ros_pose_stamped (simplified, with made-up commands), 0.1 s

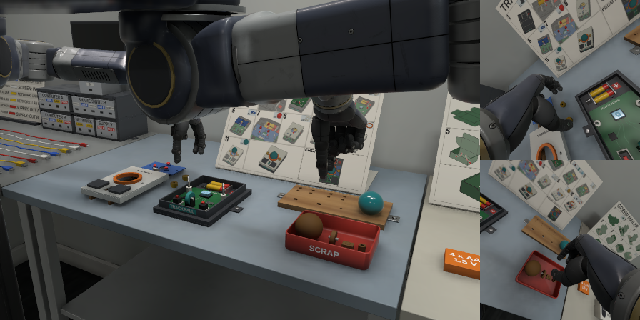R 370 -294 153, 0 0 -100, 100 0 0, 12, tips 15 28 124, 15 66 126, 6 44 74, -10 40 66, -21 39 59. L 481 84 90, -2 0 -100, -100 0 2, 70, tips 15 -4 125, 24 -89 126, 6 -90 125, -10 -41 66, -22 -40 59. Base. Camera -270 -466 382, 83 45 -32, 48 -88 0
right_pose: {position: {x: 0.3700, y: -0.2938, z: 0.1534}, orientation: {x: -0.708, y: -0.706, z: -0.001, w: 0.002}}
right_gripper: {position: 0.0124}
right_thumb: {thumb_x: 0.0151, thumb_y: 0.0276, thumb_z: 0.1240}
right_index: {index_x: 0.0148, index_y: 0.0663, index_z: 0.1258}
right_middle: {middle_x: 0.0062, middle_y: 0.0437, middle_z: 0.0740}
right_ring: {ring_x: -0.0099, ring_y: 0.0403, ring_z: 0.0659}
right_little: {little_x: -0.0210, little_y: 0.0394, little_z: 0.0593}
left_pose: {position: {x: 0.4813, y: 0.0836, z: 0.0900}, orientation: {x: 0.708, y: -0.706, z: -0.007, w: 0.009}}
left_gripper: {position: 0.0701}
left_thumb: {thumb_x: 0.0147, thumb_y: -0.0045, thumb_z: 0.1247}
left_index: {index_x: 0.0238, index_y: -0.0895, index_z: 0.1257}
left_middle: {middle_x: 0.0065, middle_y: -0.0897, middle_z: 0.1252}
left_ring: {ring_x: -0.0098, ring_y: -0.0407, ring_z: 0.0656}
left_little: {little_x: -0.0217, little_y: -0.0395, little_z: 0.0593}
base: {forward: 0.0000, left: 0.0000, turn_left: 0.000}

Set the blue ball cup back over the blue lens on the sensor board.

right_pose: {position: {x: 0.3701, y: -0.2939, z: 0.1534}, orientation: {x: -0.708, y: -0.706, z: -0.001, w: 0.002}}
right_gripper: {position: 0.0122}
right_thumb: {thumb_x: 0.0152, thumb_y: 0.0271, thumb_z: 0.1240}
right_index: {index_x: 0.0146, index_y: 0.0660, index_z: 0.1257}
right_middle: {middle_x: 0.0058, middle_y: 0.0434, middle_z: 0.0735}
right_ring: {ring_x: -0.0099, ring_y: 0.0402, ring_z: 0.0657}
right_little: {little_x: -0.0207, little_y: 0.0394, little_z: 0.0593}
left_pose: {position: {x: 0.5026, y: 0.1362, z: 0.0915}, orientation: {x: 0.712, y: -0.702, z: -0.012, w: 0.012}}
left_gripper: {position: 0.0699}
left_thumb: {thumb_x: 0.0155, thumb_y: -0.0039, thumb_z: 0.1240}
left_index: {index_x: 0.0238, index_y: -0.0891, index_z: 0.1249}
left_middle: {middle_x: 0.0065, middle_y: -0.0896, middle_z: 0.1251}
left_ring: {ring_x: -0.0099, ring_y: -0.0406, ring_z: 0.0657}
left_little: {little_x: -0.0216, little_y: -0.0395, little_z: 0.0593}
base: {forward: -0.0002, left: 0.0000, turn_left: 0.000}
